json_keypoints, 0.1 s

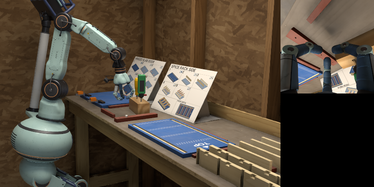R 288 -212 99, 11 -6 -99, 95 30 9, 24, tips 0 -20 133, 17 10 133, -17 10 132. Base. Camera -621 -2127 548, 46 87 -19, 88 -47 0
{"arm": {"points": [275.2, -205.8, 218.3, 267.6, -219.0, 97.3, 309.3, -205.8, 101.2], "thumb": [0.0, -19.9, 132.7], "index": [17.2, 9.5, 132.8], "middle": [-17.5, 10.2, 132.3]}, "base": [0.0, 0.0, 0.000]}

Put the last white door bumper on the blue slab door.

{"arm": {"points": [270.3, -258.7, 203.1, 253.9, -270.4, 82.8, 293.9, -252.3, 83.6], "thumb": [0.0, -20.1, 132.8], "index": [16.7, 9.8, 132.1], "middle": [-17.5, 10.4, 132.2]}, "base": [0.0, 0.1, 0.000]}
